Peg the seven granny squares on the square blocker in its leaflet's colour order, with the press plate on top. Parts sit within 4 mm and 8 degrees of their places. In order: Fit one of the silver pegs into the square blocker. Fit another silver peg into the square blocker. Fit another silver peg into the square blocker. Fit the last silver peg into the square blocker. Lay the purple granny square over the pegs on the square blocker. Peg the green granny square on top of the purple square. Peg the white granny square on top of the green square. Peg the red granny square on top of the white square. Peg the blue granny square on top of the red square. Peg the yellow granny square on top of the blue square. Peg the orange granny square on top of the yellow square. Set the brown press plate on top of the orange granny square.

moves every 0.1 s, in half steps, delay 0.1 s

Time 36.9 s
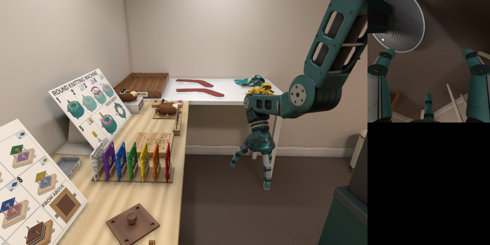C524 R567623424500600500483500599148t500416653i573542653m427542653e580539384

hold
R492494512504492505500t500506500i495497500m505497500
R479484531509478514500t500512500i490494500m510494500
R463472549515464521500t500511500i490494500m510494500
R452460564520452527500t500508500i491495500m509495500
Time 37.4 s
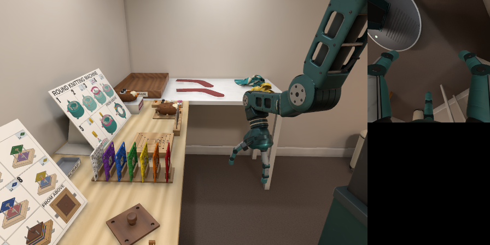C524 R564621429493600504473494596133t500425653i565537653m435537653e579539384

R447450565522442529500t500506500i491495500m509495500
R448444562522438526500t500505500i491495500m509495500
R450442552521438525500t500506500i491495500m509495500
R453440547521438522500t500507500i491495500m509495500
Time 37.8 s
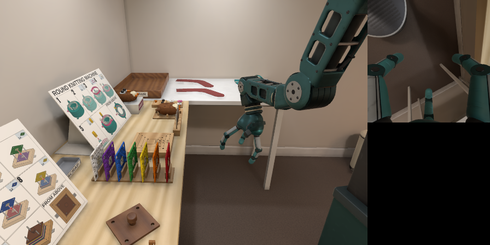C524 R550608444467594511435469570108t500434653i553530653m447530653e578538388

R460438539523436518500t500508500i490494500m510494500
R463436534523434515500t500508500i490494500m510494500
R469436528522434510500t500508500i490494500m510494500
R475436523521434506500t500508500i490494500m510494500
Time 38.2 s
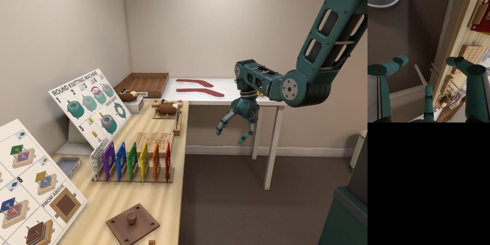C524 R542594452452588506416453526083t500445653i541523653m459523653e576537390

R483438520520434502500t500508500i489494500m511494500
R487436519520434499500t500510500i489494500m511494500
R494438515520434496500t500512500i489493500m511493500
R500440513520434493500t500512500i489493500m511493500
